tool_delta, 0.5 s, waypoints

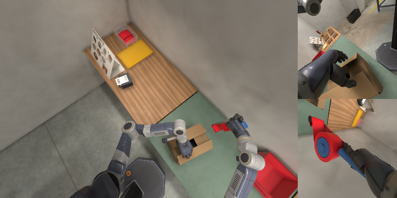R 474 759 147, 72 29 63, -69 35 63, 0, tips 66 96 78, 22 51 84, 5 41 75, -11 41 70, -29 47 64. L 167 963 -5, 0 100 0, -41 0 91, 80, tips 15 1 124, 21 -94 125, 4 -94 125, -12 -95 122, -28 -96 107. Base. Camera 1266, -4 94 33, 100 4 0

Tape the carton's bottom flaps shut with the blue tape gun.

R596537524504503492500t498500502i500498496m500501495r500501497l500500500 L499501572500500501501t500500500i500500500m500500500r500499500l500499500 B500500500
